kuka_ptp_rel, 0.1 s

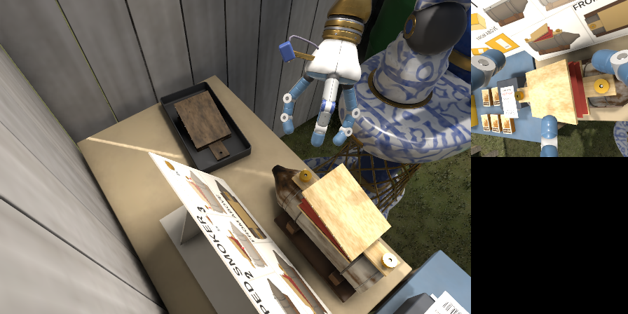R joints -55 -17 -56 138 41 24 100, 448 77 306, 53 46 -72, -51 -50 -70, 84, tips 0 -51 147, 43 25 147, -43 25 147. Torso joints 544. Base. Camera 731 279 719, -29 -47 -83, -85 53 -1

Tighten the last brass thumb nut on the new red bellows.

PTP_REL {A1 -1.19, A2 -2.50, A3 -0.47, A4 -0.10, A5 0.61, A6 -1.20, A7 -0.80}
GRIP(110.4)
SET_thumb({thumb_x 0.0, thumb_y -1.3, thumb_z 0.0})
SET_index({index_x 1.4, index_y 0.3, index_z 0.1})
SET_middle({middle_x -1.3, middle_y 0.8, middle_z 0.0})
